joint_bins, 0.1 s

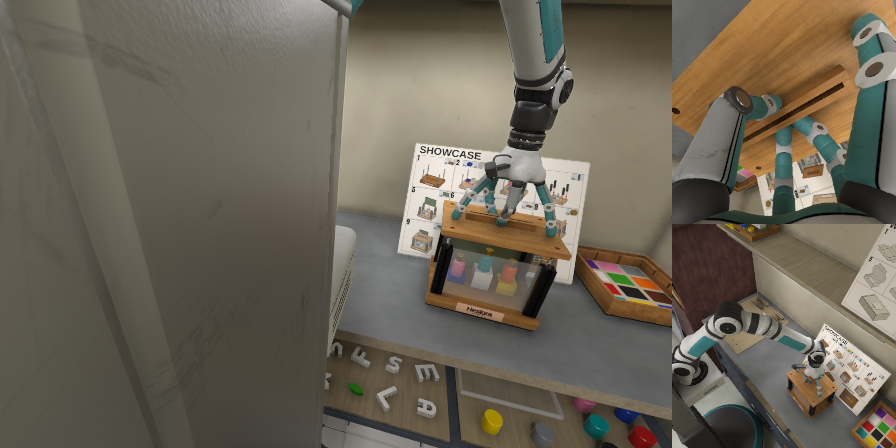R joints 38 38 90 0 52 -33, 527 -362 212, -1 0 -100, 100 -8 -1, 17, tips 0 -17 146, 89 -29 145, 10 13 146, -10 13 146, -89 -29 145. Torso joints 824. Base. Camera -141 -151 486, 87 19 -46, 24 -97 6

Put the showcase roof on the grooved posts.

128 129 128 128 128 128 3 128 128 128 128 128 128 128 128 128 128 128 128 128 128 128 128 128 128 128
